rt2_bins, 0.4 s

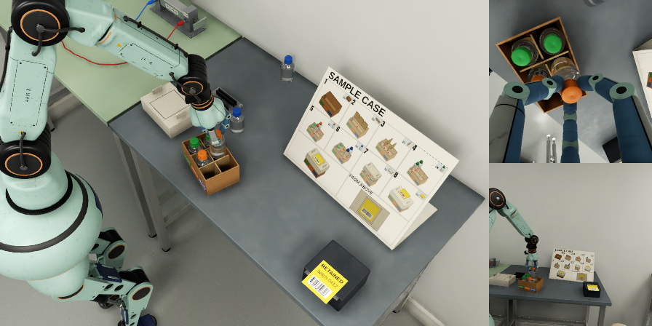R 417 -157 151, 20 0 -98, 52 -85 11, 20, tips 0 -17 146, 15 9 146, -17 9 146. Base. Camera -41 -926 1217, 35 48 -80, 80 -60 -1

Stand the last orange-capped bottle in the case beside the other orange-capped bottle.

0 128 128 93 128 128 128 247 128 128 128 128 128 128 128 128 128 128 128 128
